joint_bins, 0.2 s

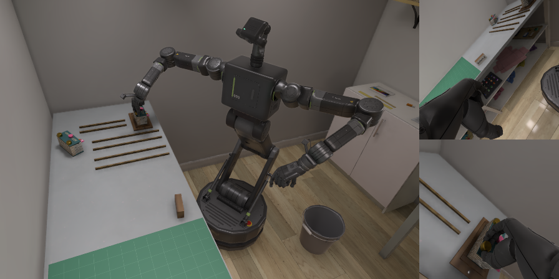R joints 58 87 -75 104 57 -99 134, 301 -581 918, 0 1 -100, -41 -91 0, 18, tips 14 29 125, 24 63 126, 6 61 126, -10 42 56, -22 41 51. L joints 43 100 -59 118 115 -42 -44, 328 377 967, 0 0 -100, -64 77 0, 52, tips 15 -1 124, 15 -93 125, 6 -44 74, -9 -40 66, -21 -39 60. Torso joints 337. Base. Camera 1196 577 1811, -66 -45 -61, -60 80 6

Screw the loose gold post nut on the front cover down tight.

128 127 128 127 128 127 129 51 128 124 129 128 131 128 128 131 129 128 128 128 128 128 128 128 128 128 128 128 128 128 139 128 128 128 128 128 128 128 128 128 128 128 128 128 128 128 128 128 128 128
